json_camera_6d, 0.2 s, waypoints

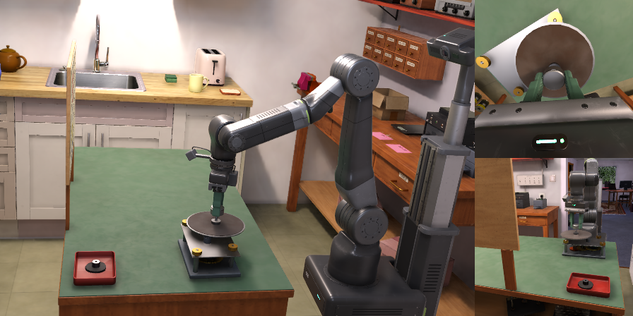R -55 140 1655, -10 94 32, 13 -30 94, 36. Base. Camera 798, 10 -94 -32
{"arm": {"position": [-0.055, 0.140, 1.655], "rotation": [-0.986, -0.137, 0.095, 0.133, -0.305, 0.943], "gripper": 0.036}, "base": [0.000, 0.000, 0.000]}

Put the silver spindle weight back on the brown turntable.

{"arm": {"position": [-0.055, 0.143, 1.657], "rotation": [-0.986, -0.136, 0.095, 0.133, -0.305, 0.943], "gripper": 0.022}, "base": [0.000, 0.000, 0.000]}
